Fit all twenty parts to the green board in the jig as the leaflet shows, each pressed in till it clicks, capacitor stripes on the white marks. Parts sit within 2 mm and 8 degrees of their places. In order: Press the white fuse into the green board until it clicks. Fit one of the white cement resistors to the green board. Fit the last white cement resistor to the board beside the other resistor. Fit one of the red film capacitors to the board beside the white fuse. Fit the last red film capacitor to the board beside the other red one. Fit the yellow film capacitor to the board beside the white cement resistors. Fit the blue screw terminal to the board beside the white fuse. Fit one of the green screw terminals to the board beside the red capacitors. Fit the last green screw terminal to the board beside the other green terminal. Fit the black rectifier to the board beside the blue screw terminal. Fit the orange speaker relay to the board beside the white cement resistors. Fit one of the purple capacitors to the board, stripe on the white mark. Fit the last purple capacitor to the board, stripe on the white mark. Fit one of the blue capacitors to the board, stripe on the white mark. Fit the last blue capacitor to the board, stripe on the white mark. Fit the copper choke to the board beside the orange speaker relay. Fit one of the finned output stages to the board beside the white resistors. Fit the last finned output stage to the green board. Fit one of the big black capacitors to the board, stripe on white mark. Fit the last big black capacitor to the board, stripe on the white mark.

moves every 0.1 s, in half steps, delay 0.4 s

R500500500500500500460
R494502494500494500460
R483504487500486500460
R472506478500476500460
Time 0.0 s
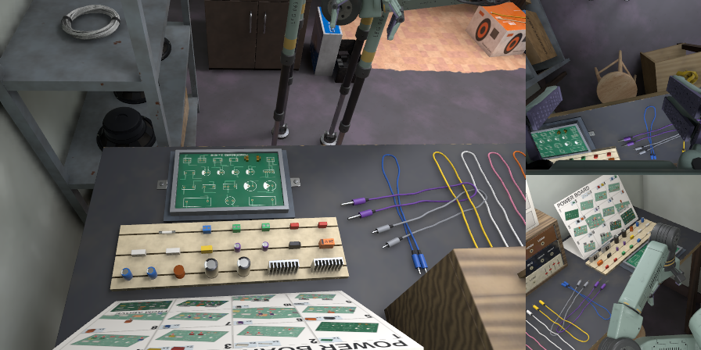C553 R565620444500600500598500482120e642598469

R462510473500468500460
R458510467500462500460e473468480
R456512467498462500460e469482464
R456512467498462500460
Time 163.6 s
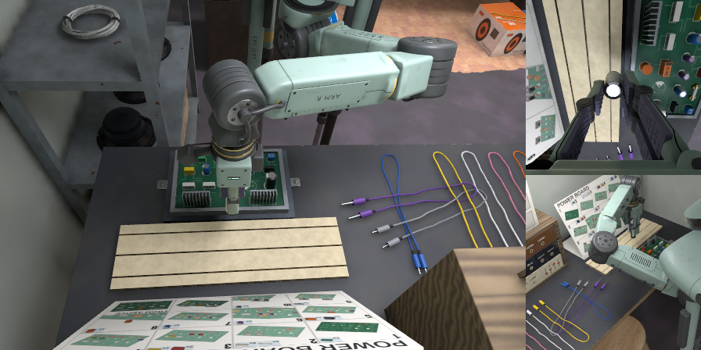C553 R497643345500600499493501600023e578596384

R515548543
R505548520
R500538504
R500524500
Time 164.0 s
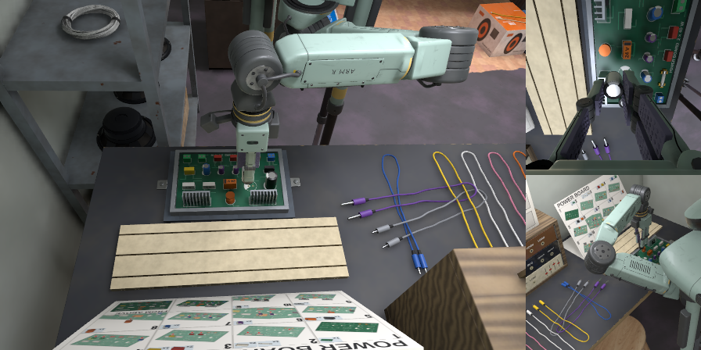C553 R503647363500600499493501600023e589597391

R500512500
hold
hold
hold
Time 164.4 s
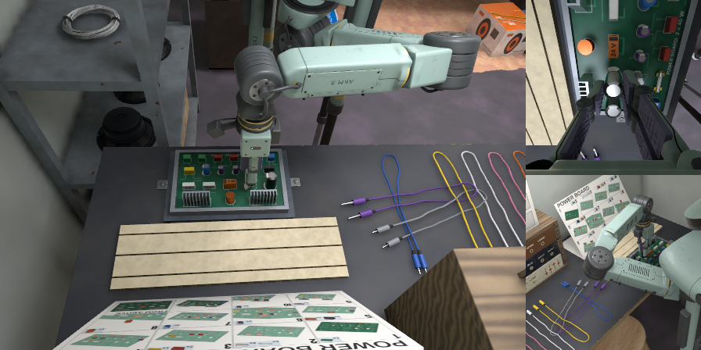C553 R504655365500600500493500600023e591600391

hold
R500500500498500498500
R500504500
R500506500
R500508500
R500510500
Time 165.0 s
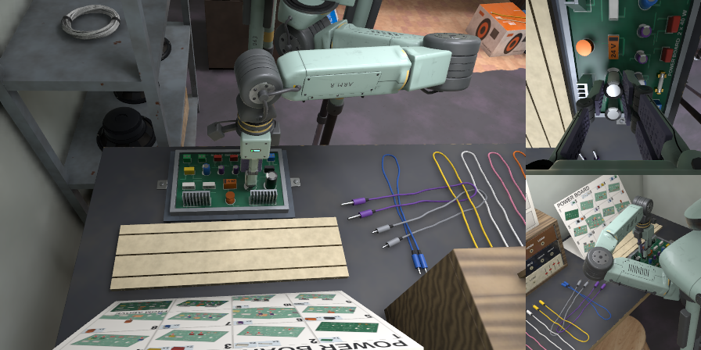C553 R504656365500600500493500600023e591600391

R500512500
R500512500
R500512500
R500516500
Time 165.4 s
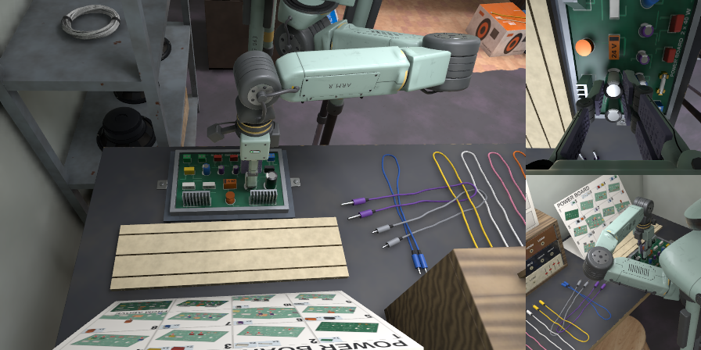C553 R504658365501600499493501600023e590600391

hold
hold
R500508500
R500502500
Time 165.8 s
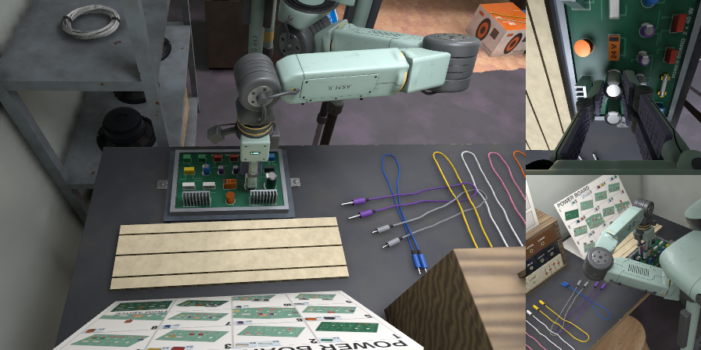C553 R504659365501600499493501600023e591601391

R500500500
hold
hold
R500500500500500500510
R500500500500500500508
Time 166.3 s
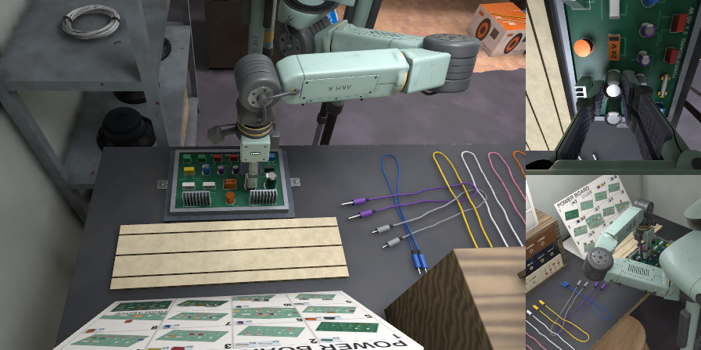C553 R504659365501600499493501600023e591601391

hold
hold
R500490500
R500474500
R500450500
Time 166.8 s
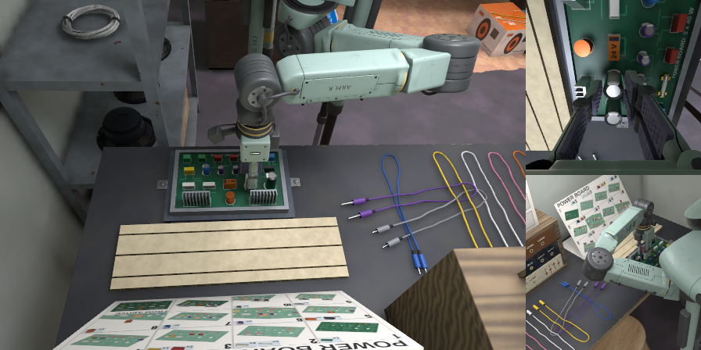C553 R504659365500600499493501600031e591601391

R500430500
R500418500
R500418500
R500426500
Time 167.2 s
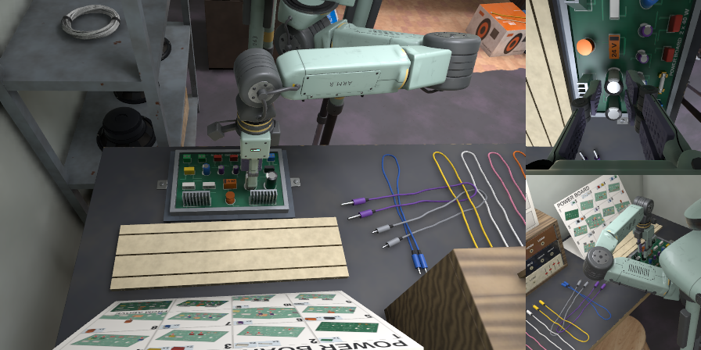C553 R504653365500600499493501600031e590599392

R500442500
R500464500
R500480500
hold
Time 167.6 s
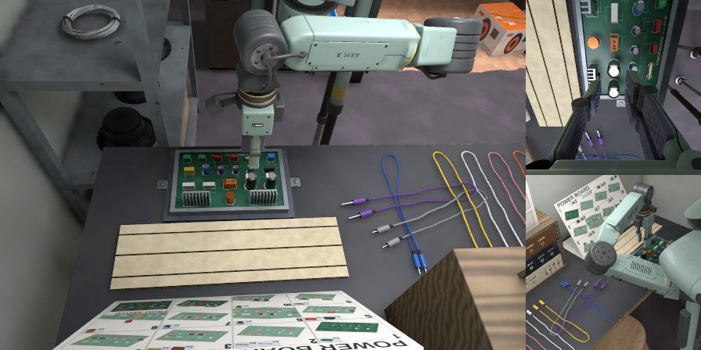C553 R504636365500600499493501600031e588592394

hold
R500500498
hold
hold
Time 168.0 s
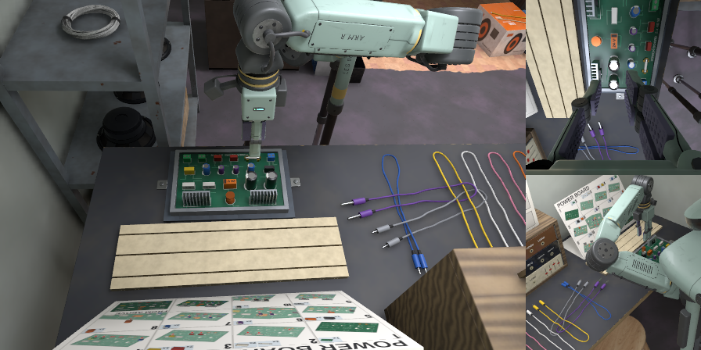C553 R504631366500600499493501600031e587590394

hold
hold
hold
hold
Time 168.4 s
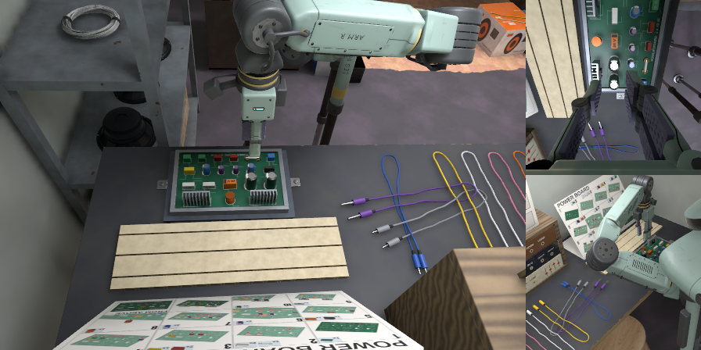C553 R504631365501600499493501600031e587590394

hold
hold
hold
hold
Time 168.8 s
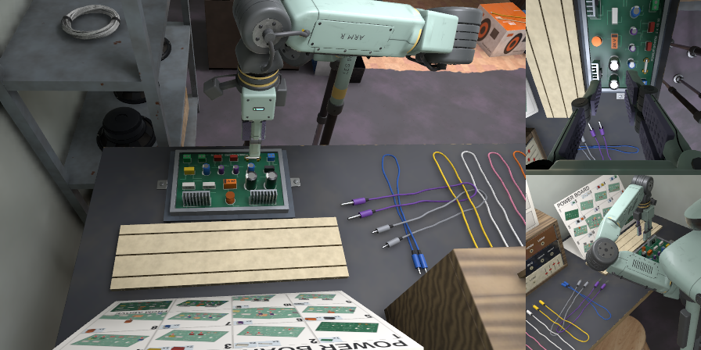C553 R504631365501600499493501600031e587590394

hold
hold
hold
hold
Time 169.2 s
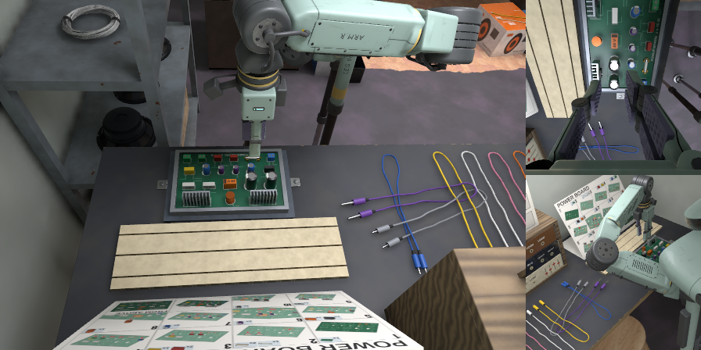C553 R504631365501600499493501600031e587590394

done
